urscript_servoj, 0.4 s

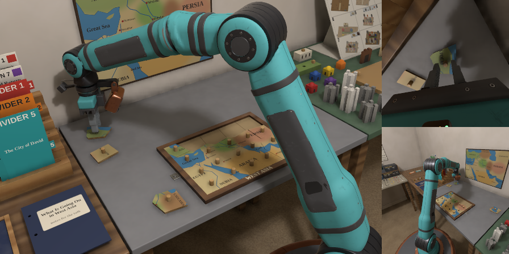R joints -53 23 87 0 69 148, 550 644 32, 0 0 -100, 100 -9 0, 28. Camera -534 419 702, 83 -6 -55, -11 -99 -6
servoj([-0.9220, 0.4046, 1.5218, -0.0017, 1.2103, 2.5879])
rq_move(190)

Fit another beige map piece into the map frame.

servoj([-0.9216, 0.4122, 1.5327, -0.0017, 1.1905, 2.5877])
